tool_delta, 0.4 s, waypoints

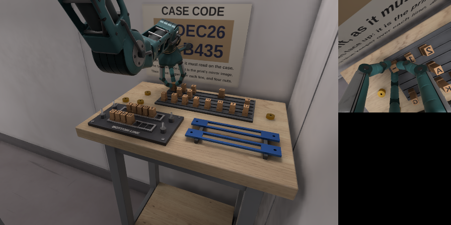R 16 308 791, 14 97 20, 12 18 -98, 17, tips 0 -18 153, 12 7 152, -16 9 152. Base. Camera 354, -1 50 87, 100 1 0

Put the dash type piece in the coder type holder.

R500500497500500500485t500507497i495497497m508496497 B500500500
